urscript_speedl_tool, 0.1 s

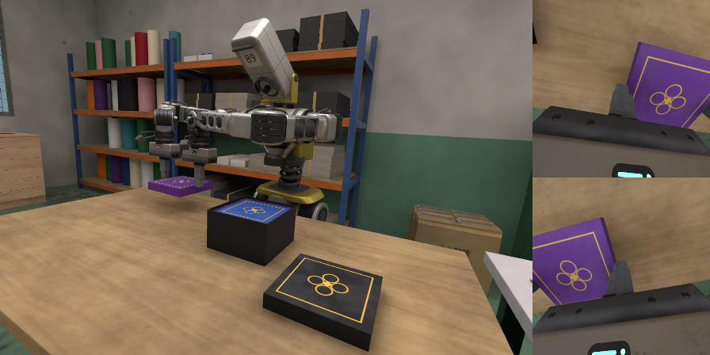R -361 196 947, -1 100 0, -87 -1 50, 0. L -213 197 859, 0 100 -1, -87 0 50, 0. Base. Camera 1097, 1 19 98, 100 -5 0

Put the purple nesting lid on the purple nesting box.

speedl(in_tool([0.059, -0.215, -0.055, 0.00, -0.07, -0.08]), a=5) # right
rq_move(255) # right
speedl(in_tool([0.055, -0.223, -0.057, 0.00, 0.00, 0.00]), a=5) # left
rq_move(255) # left
set_base([0.000, 0.000, 0.00])
